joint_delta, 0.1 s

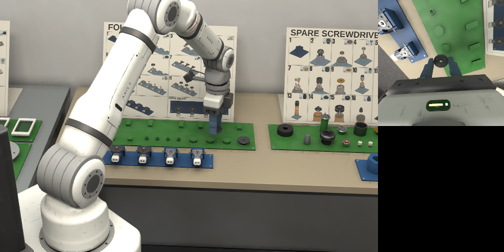R joints -11 42 92 0 46 -105, 640 112 66, 1 0 -100, 90 43 1, 37. Torso joints 480. Base. Camera -545 -913 1024, 62 59 -52, 70 -71 2

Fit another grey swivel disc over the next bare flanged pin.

R484461567504470691495
